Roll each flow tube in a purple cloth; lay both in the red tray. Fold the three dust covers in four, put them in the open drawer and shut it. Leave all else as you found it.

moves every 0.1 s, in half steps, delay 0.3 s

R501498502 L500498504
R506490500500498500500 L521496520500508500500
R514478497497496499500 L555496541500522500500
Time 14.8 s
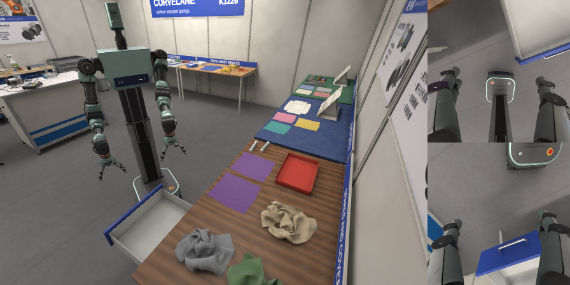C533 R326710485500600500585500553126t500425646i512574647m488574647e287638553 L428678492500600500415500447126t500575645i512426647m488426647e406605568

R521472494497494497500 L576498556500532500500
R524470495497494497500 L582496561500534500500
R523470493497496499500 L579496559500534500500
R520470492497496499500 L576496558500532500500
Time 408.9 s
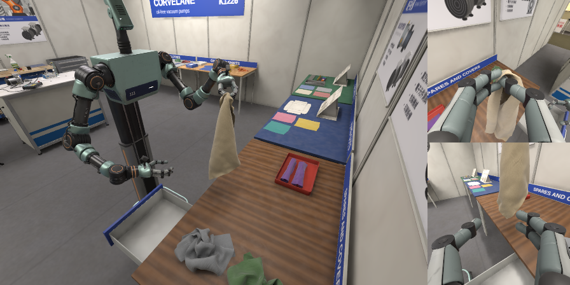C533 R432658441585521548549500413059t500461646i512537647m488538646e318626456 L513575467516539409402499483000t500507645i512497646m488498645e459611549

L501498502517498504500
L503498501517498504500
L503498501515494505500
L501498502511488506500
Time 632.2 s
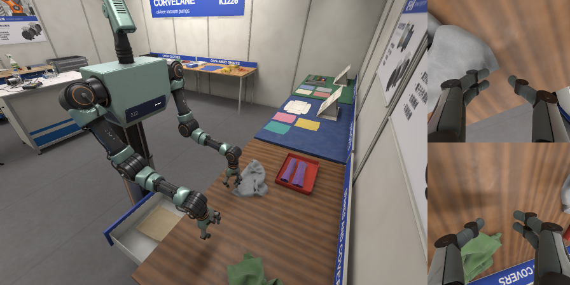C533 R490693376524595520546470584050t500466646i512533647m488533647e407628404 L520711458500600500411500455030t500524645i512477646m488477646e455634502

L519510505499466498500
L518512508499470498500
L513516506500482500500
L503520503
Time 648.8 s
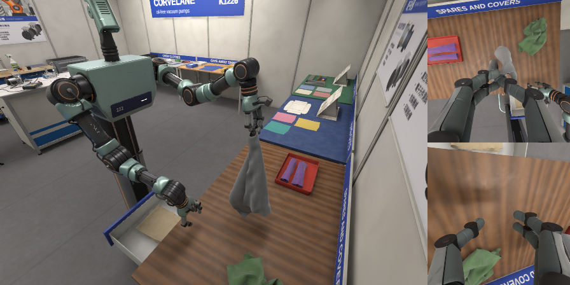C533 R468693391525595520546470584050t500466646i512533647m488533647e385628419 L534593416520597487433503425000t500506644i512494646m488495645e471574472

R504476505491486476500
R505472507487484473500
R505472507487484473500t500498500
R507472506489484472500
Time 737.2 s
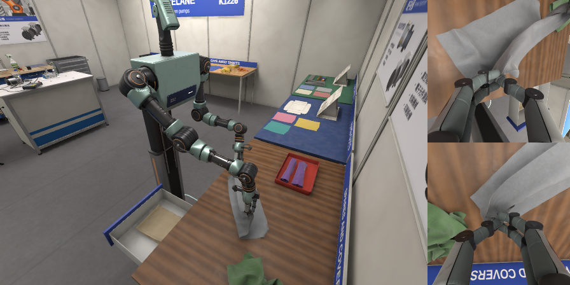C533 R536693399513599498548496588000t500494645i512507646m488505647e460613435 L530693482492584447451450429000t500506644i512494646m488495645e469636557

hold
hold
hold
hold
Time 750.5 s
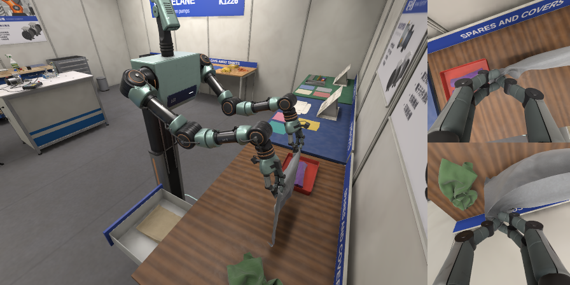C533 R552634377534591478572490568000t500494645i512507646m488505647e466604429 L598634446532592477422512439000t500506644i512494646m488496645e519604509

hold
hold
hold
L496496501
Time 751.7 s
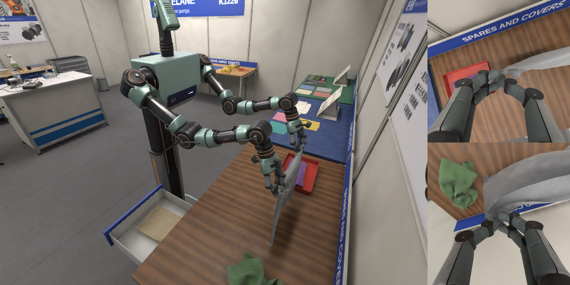C533 R552633377534591477573490568000t500494645i512507646m488505647e466603429 L599633446533591477421513440000t500506644i512494646m488496645e520603508

hold
hold
hold
hold
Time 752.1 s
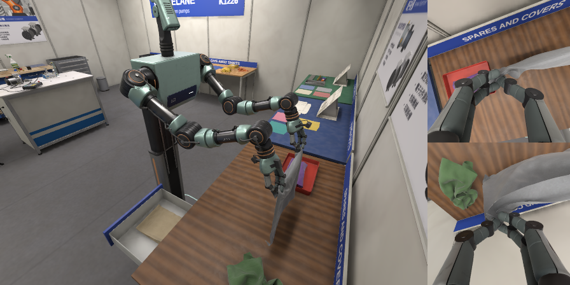C533 R552633377534591477573490568000t500494645i512507646m488505647e466603429 L599633446533591477421513440000t500506644i512494646m488496645e520603508

hold
hold
hold
hold
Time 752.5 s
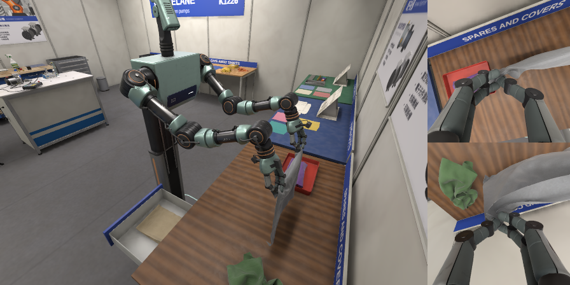C533 R552633377534591477573490568000t500494645i512507646m488505647e466603429 L599633446533591477421513440000t500506644i512494646m488496645e520603508

hold
R490514506501500502500 L490514506499500503500
R483532511503500503500 L483532511496500506500
R480540514505500502500 L482540514495500508500
R480538514 L481540516495500508500
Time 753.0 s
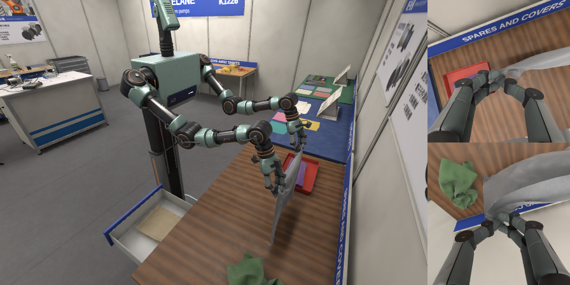C533 R552633377534591477573490568000t500494645i512507646m488505647e466603429 L599633446533591477421513440000t500506644i512494646m488496645e520603508

R476534516503500503500 L477536518499500509500
R471536520505500507500 L471536520503500507500
R471532520505500509500 L471532520505500507500
R469534521505500509500 L469532521505502509500
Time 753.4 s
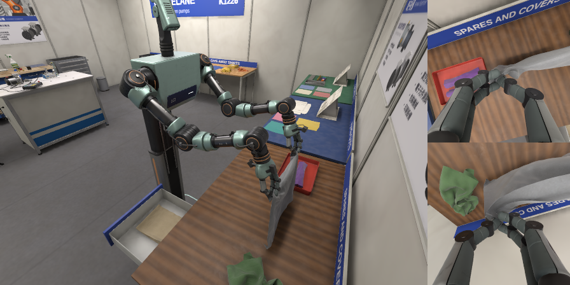C533 R549642379532592480573489568000t500494645i512507646m488505647e463608431 L595641448528592474421507439000t500506644i512494646m488496645e518608512

R468534521505500509500 L468534521505502509500
R469532521505500507500 L469534521505500507500
R469532521505500507500 L469532521505500507500
R469534521505500509500 L469532521505500509500
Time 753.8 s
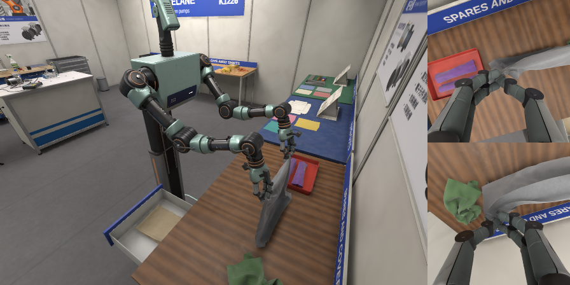C533 R543650383527595484573491567000t500494645i512507646m488505647e460612433 L589650452522595477420504440000t500506644i512494646m488496645e515612514

R471532520505500507500 L471530520505502507500
R471532520505500507500 L471532520505502507500
R473528519505500507500 L472530517505500507500
R473530519505500507500 L471530518505500507500
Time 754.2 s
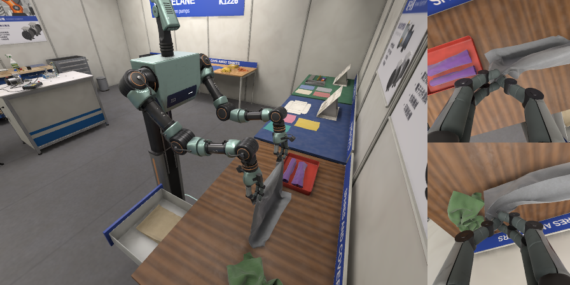C533 R536657388522597487574492567000t500494645i512507646m488505647e456616436 L583657457517597480420501440000t500506644i512494646m488496645e511616516

R472530517504500505500 L473530519504500505500
R472530517504500505500 L473530519504500505500
R471530520502498506500 L473530519504500505500
R471530520503498507500 L473530519505500507500
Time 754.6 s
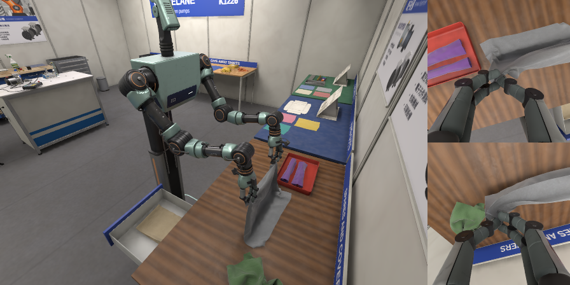C533 R530665392517598491574494567000t500494645i512507646m488505647e453620438 L577665461511598484419499441000t500506644i512494646m488496645e507620518

R473530519505500507500 L471530520503502507500
R472530517504502505500 L471532520502502506500
R472532517504500505500 L472532517504500505500
R471532520502500506500 L472530517504500505500
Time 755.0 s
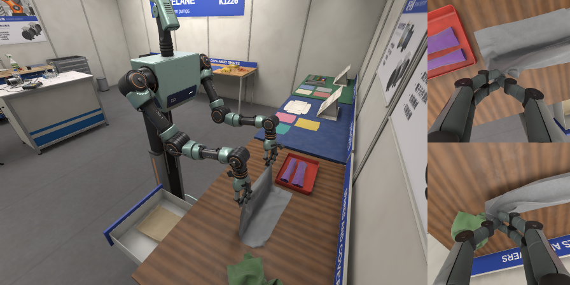C533 R524672396512599494574495567000t500494645i512507646m488505647e449623441 L571672464507599487419498441000t500506644i512494646m488496645e504623520

R473530519502500506500 L472530517503500503500
R475530518503500503500 L473530519503500503500
R472534517503500503500 L473532519502500506500
R472532517502500506500 L475532518502500506500
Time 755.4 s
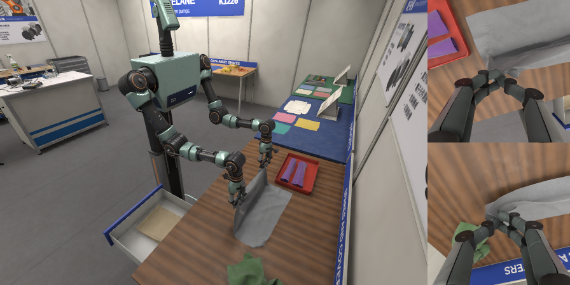C533 R519680400508600496574496567000t500494645i512507646m488505647e446626443 L565679468503599489419496441000t500506644i512494646m488496645e500625523

R471532520502500506500 L471534520504500505500
R473530519503500503500 L472530517503502503500
R471532520504500505500 L472532517501502504500
R474530516 L474528516501500504500
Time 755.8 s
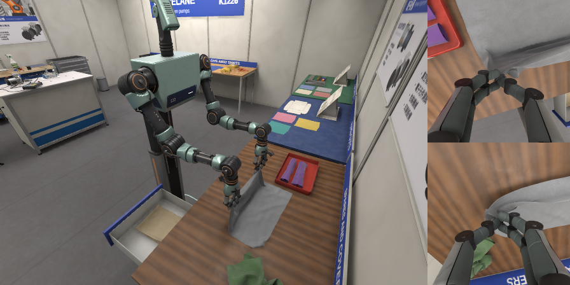C533 R513687403505600499575497567000t500494645i512507646m488505647e442628446 L560687472499600491419494441000t500506644i512494646m488496645e496628526

R483518511 L482518514503500503500
R495504504501500502500
hold
hold
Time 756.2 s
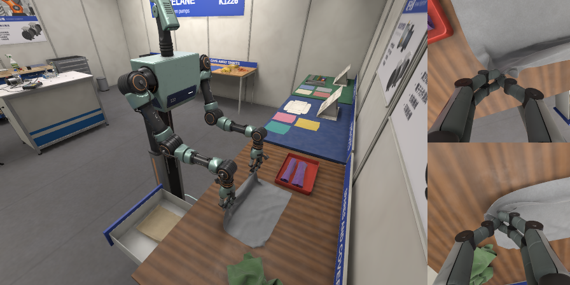C533 R507694407502600501575498567000t500494645i512507646m488505647e438630448 L554694476496600493419493442000t500506644i512494646m488496645e493630528

hold
R496496501
hold
B493499500
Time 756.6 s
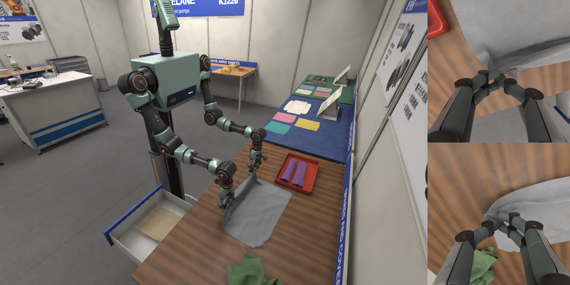C533 R507695408501600501575499567000t500494645i512507646m488505647e438630448 L553695476496600494419493442000t500506644i512494646m488496645e492630528

B479498500
B464498500
B454498500
B452497501
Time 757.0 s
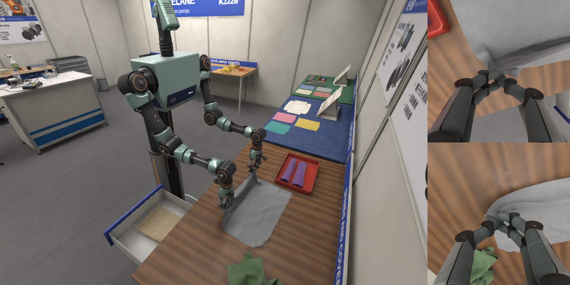C533 R506695408501600501575499567000t500494645i512507646m488505647e437630449 L553695477496600494419493442000t500506644i512494646m488496645e491630529

B459497501
B473498500
hold
hold
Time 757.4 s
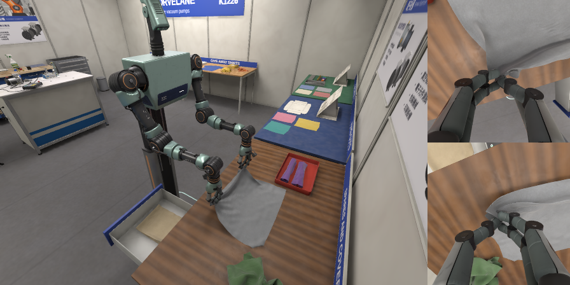C533 R490695418501600501575499567000t500494645i512507646m488505647e421630459 L536694487496600494419493442000t500506644i512494646m488496645e475630538

hold
hold
hold
hold
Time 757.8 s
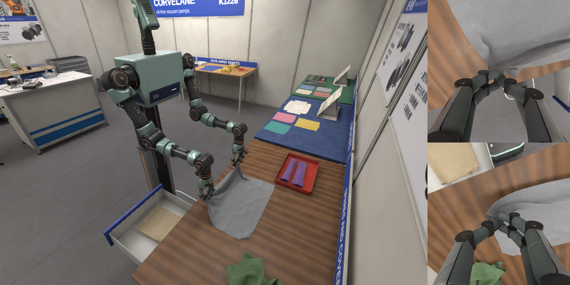C533 R483695421501600501575498567000t500494645i512507646m488505647e416630461 L530694490496600494419494442000t500506644i512494646m488496645e470630541

hold
hold
hold
hold
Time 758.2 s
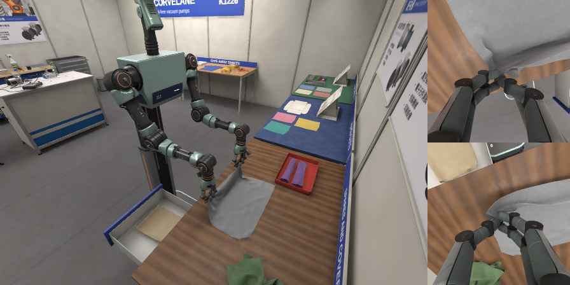C533 R484695421501600501575499567000t500494645i512507646m488505647e416630462 L531695490496600494419493442000t500506644i512494646m488496645e470630541

hold
R495496504
hold
hold
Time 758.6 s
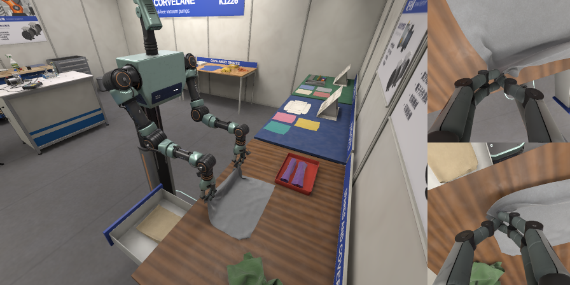C533 R485695421501600501575499567000t500494645i512507646m488505647e416630461 L531695489496600494419493442000t500506644i512494646m488496645e470630541

hold
hold
hold
hold
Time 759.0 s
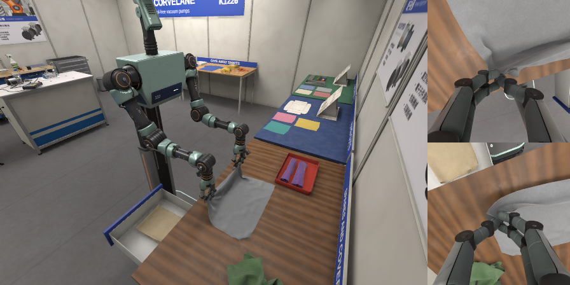C533 R484695421501600501575499567000t500494645i512507646m488505647e416630462 L531695490496600494419493442000t500506644i512494646m488496645e470630541

hold
hold
hold
hold
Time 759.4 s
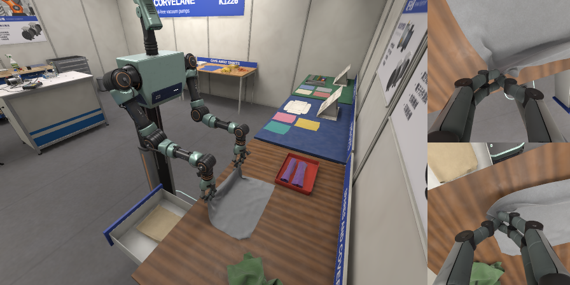C533 R485695421501600501575499567000t500494645i512507646m488505647e416630462 L531695490496600494419493442000t500506644i512494646m488496645e470630541

R491508505501500504500 L491508505501500504500
R483518511505500507500 L484518513505500507500
R480520514505500507500 L481520516505500507500
R480520514505500507500 L482520514505502507500
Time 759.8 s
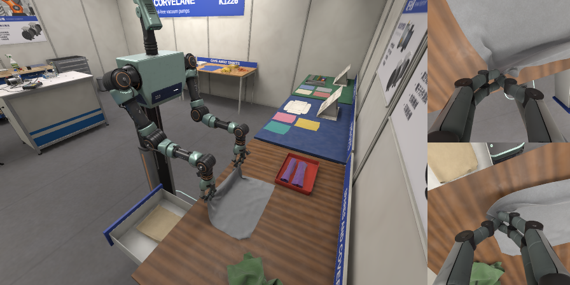C533 R484695421501600501575499567000t500494645i512507646m488505647e416630462 L531695490496600494419493442000t500506644i512494646m488496645e470630541

R482520514505498509500 L482522514505502507500
R481520512505498509500 L482520514505500507500
R483520511505500507500 L482522514505500509500
R482520514507500506500 L482520514505500509500
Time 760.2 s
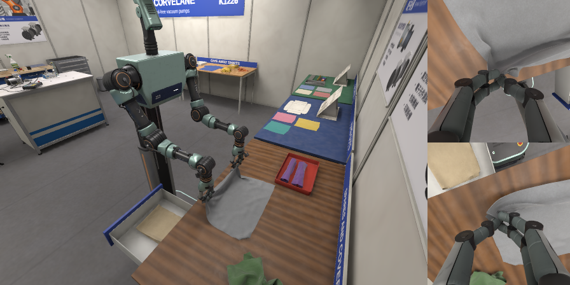C533 R481699423496600505575500567000t500495645i512507646m488505647e415630462 L527699492491600498419491442000t500506644i512494646m488496645e470630542

R482518514508500510500 L482518514507500508500
R483518511507500512500 L484518513509502512500
R485518510507500512500 L485518510507502512500
R483518511509500512500 L485518510507502512500
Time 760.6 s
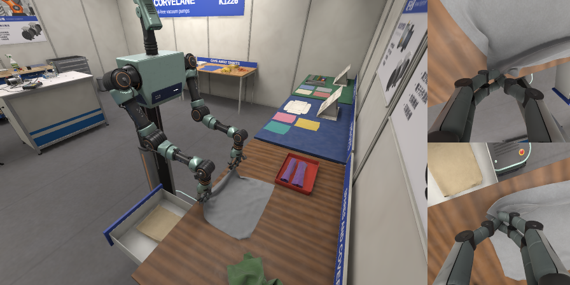C533 R476705427489599510574502567000t500495645i512507646m488505647e416630460 L523705496484599503420488441000t500506644i512494646m488496645e471630542

R483516511509500512500 L483516511509500512500
R483516511507500512500 L483514511509500512500
R488508507505500507500 L488508509
L495502504501500502500
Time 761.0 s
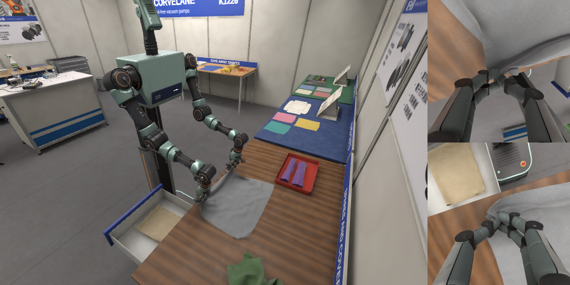C533 R473709429481597515574504567000t500495645i512507646m488505647e418629458 L520709498476597508420485442000t500506644i512494646m488496645e474628541

hold
hold
hold
hold
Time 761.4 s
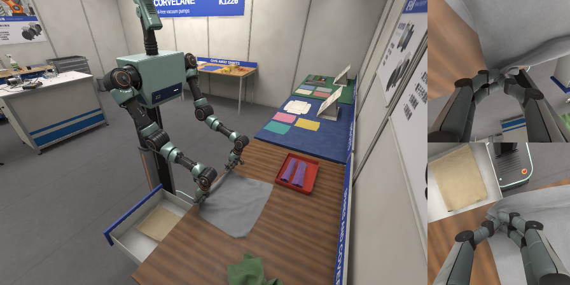C533 R471711430475595519573506568000t500495645i512507646m488505648e420627456 L518711499471595512421483441000t500506644i512494646m488496645e477627539

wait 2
R493502505501500502500 L493500505501500502500
R487506510 L487504510
R485508510501500502500 L484508513501500502500
R483508511501500504500 L484508513503502503500
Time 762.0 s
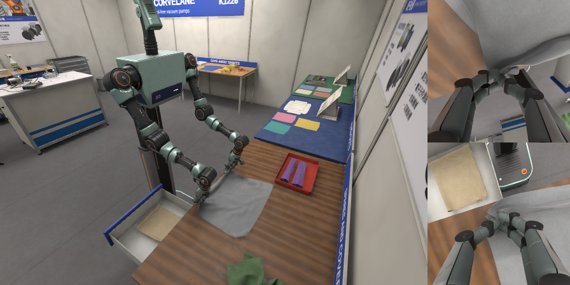C533 R471711430475595519573506568000t500495645i512507646m488505648e420627456 L518711499471595512421483441000t500506644i512494646m488496645e477627539

R485506510 L487506511
R487508510503500501500 L489508511501500502500
R490510506 L490512508
R493514505 L493514505
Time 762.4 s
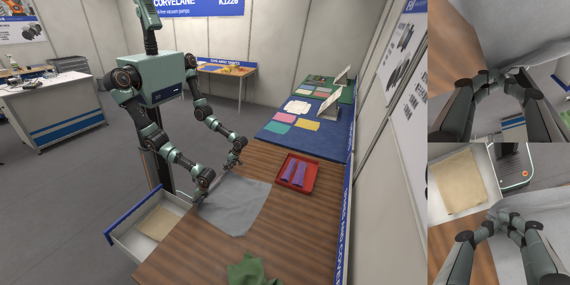C533 R468713432473594520573507568000t500495645i512507646m488505648e419628457 L515713501469594513421482441000t500506644i512494646m488496645e476628540

R495516504 L495516504
R496516501 L497516503
R496516501 L497516503
R497514503 L497514503
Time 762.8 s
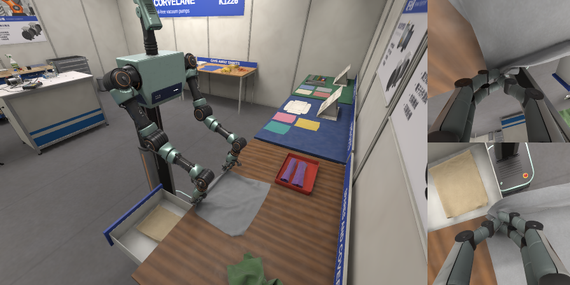C533 R466716433473594521573506568000t500495645i512507646m488505648e419628457 L513716503468594514421482441000t500506644i512494646m488496645e475628541

R497508503
L496500501
hold
hold
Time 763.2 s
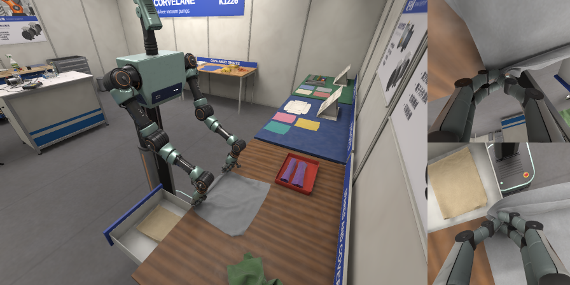C533 R466720434473594521573506568000t500495645i512507646m488505648e420627456 L513720503468594514421482441000t500506644i512494646m488496645e477627540

hold
hold
hold
R498500501
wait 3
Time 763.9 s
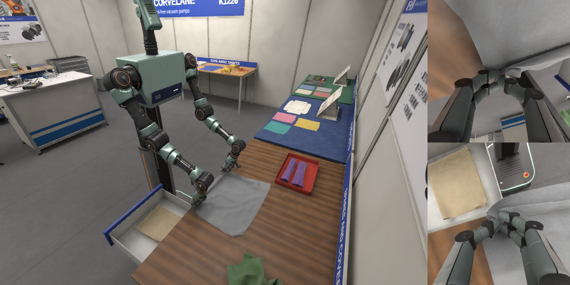C533 R466720434473594521573506568000t500495645i512507646m488505647e420627456 L513720503468594514421482441000t500506644i512494646m488496645e477627540

Rt500522486i500484492m500481489 Lt500480488i500516492m500512494
Rt500508494i500495497m500493495 Lt500493495i500505497m500502498
Rt500492499i500508500m500508498 Lt500509500i500492500m500490501
Rt500486500i500512501m500514499 Lt500514501i500487501m500485502
Rt500484501i500513501m500515500 Lt500516502i500486501m500484502
Rt500490501i500508501m500510501 Lt500509501i500491501m500491501
Rt500497501i500503501m500503501 Lt500503501i500497501m500497501
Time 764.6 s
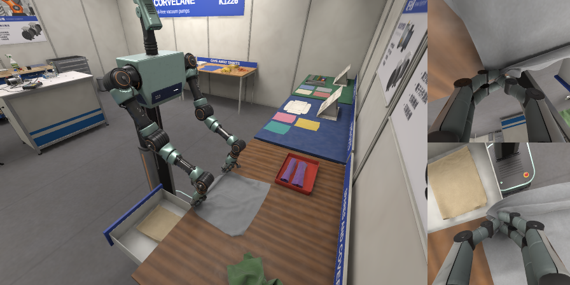C533 R466720434473594521573506568000t500493644i512508645m488506646e420627455 L513720503468594514421482441000t500507643i512493645m488494644e477627540

Lt500499500
Rt500502500i500498500m500498500 Lt500498500i500502500m500501500
Rt500506498i500494498m500495498 Lt500494498i500505498m500505498
Rt500506498m500495498 Lt500494498
Rt500503499i500497499m500497499 Lt500497499i500503499m500503499
Rt500496501i500504501m500503501
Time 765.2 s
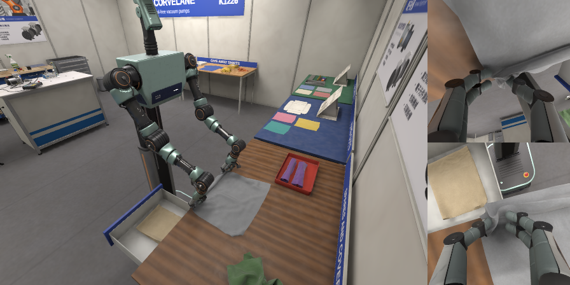C533 R466721434473594521573506568022t500480645i512519647m488519647e420627455 L513720503468594514421482441023t500520645i512481647m488480647e477627540

Lt500502501i500499501m500499501
hold
hold
hold
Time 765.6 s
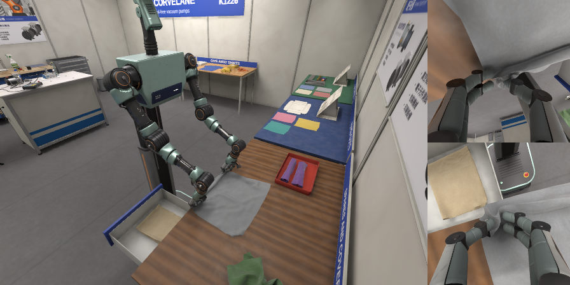C533 R466721434473594521573506568015t500484644i512515646m488515645e420627455 L513720503468594514421482441014t500516644i512485645m488484645e477627540

R495486498 L502486506499500498500
R492474495497500497500 L504474509499500496500
R489470494 L502472512497500497500
R491470493497500497500 L502470512497500497500t500503501i500497501m500498501
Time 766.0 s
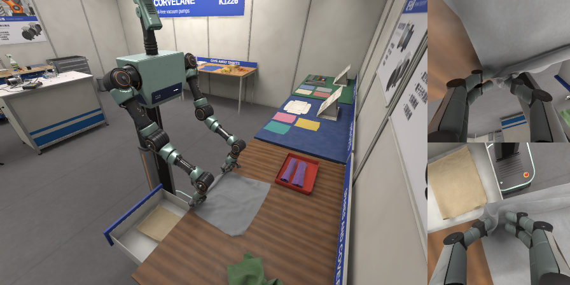C533 R466720433473594521573506568021t500480645i512519646m488518646e420627455 L513720503468594514421482441017t500517645i512484646m488483646e477627540

R496472491496500495500 L507472508498500494500
R501476491495500493500 L511476502497500493500i500498500m500498500
R505478492495500493500 L511478502497500493500m500499500
R503476492493500494500 L510476503496498491500
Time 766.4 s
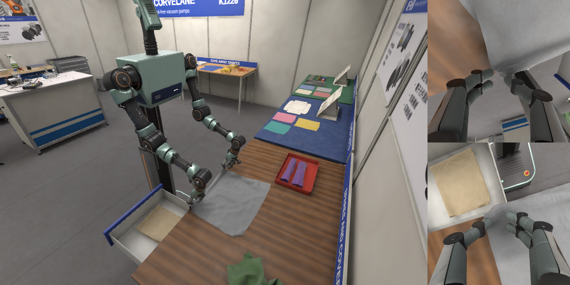C533 R464714432475595518574506567022t500480645i512519646m488518646e415630458 L514714505471595512421483441019t500518645i512483647m488482647e472630544

R503476492493500492500 L510476503496498491500
R502476493493500492500 L510474503496500491500
R503474490493500494500 L510474503498500490500
R502476493495500493500 L507478502499500492500
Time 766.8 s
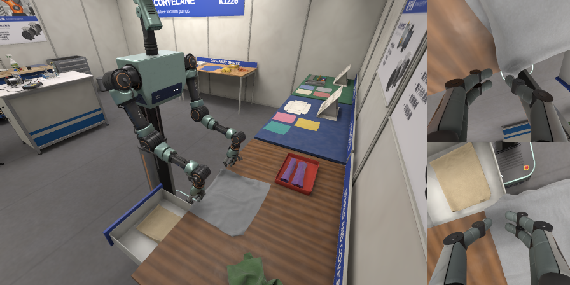C533 R466709429480597514574505567022t500480645i512519646m488518646e411632461 L517709506477597509420487441021t500520646i512481646m488481647e469632546

R500486496 L504486500499500496500
hold
R500498500 L501498502
hold
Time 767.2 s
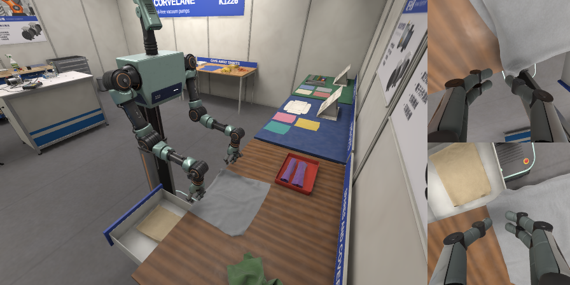C533 R466705427486598510574504567022t500480645i512519646m488518646e408633463 L519704506483598507419491441021t500520646i512481646m488481647e466633548

hold
hold
hold
R500498500500502500500t500498500i500502500m500502500 L500498500499502498500i500499500
R509492495497514499500t500490500i500510500m500511500 L509492495497514499500t500509500i500491500m500491500
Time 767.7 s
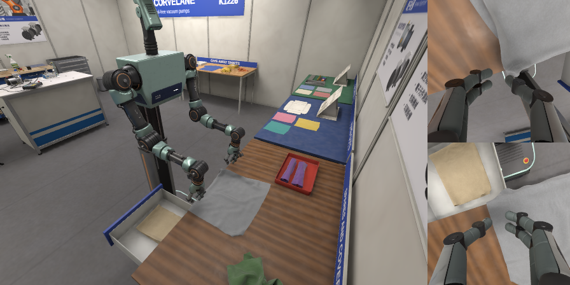C533 R466704427485598510574504567022t500480645i512519646m488518646e408633463 L520704506483598507420491441021t500520646i512481646m488481647e466633548

R515486488495528498500t500488500i500512500m500513500 L516486492497526497500t500513500i500487500m500487500
R518482485495534498500 L522482489497530497500m500489500
R519482482496534500500 L522482489495532498500
R518482485496534500500 L522482489495532498500
R518482485495534498500 L522482489497530497500
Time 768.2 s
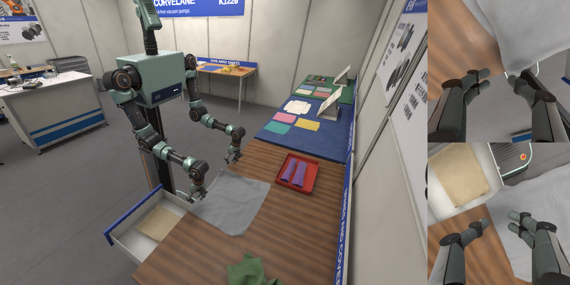C533 R468703426487599510581505559037t500472645i512526647m488526646e409633462 L522703505485599507414491450035t500527646i512475647m488475647e467632547

R518482485495534498500 L522482489497532497500
R518482485495534498500 L520482490495532498500
R518482485495536498500 L522482489495532498500
R518484486496534500500 L522482489497530497500
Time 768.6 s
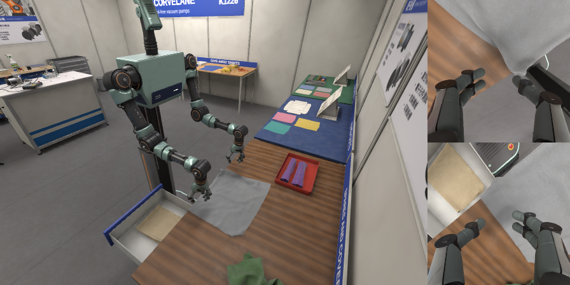C533 R473700422491599509593506535046t500468645i512531646m488532646e411632459 L527699502489599507404491472047t500533646i512468647m488469647e470631545

R518482486496534500500 L522482489497532497500
R518482486495534498500 L520484490495532498500
R518482485495534498500 L520484490495530498500
R518482485495534498500 L522480489496530495500
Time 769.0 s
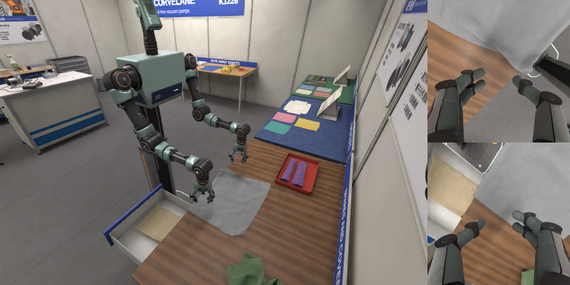C533 R477696418494600508599506509047t500468645i512531646m488532646e414630457 L532696499492599507400493496047t500533646i512468647m488469647e473630543

R518482486495534498500 L522480489496532495500
R516482487495534498500 L520482490495532498500
R518482486495534498500 L522482491495530498500
R518482486495534498500 L522484491497530497500
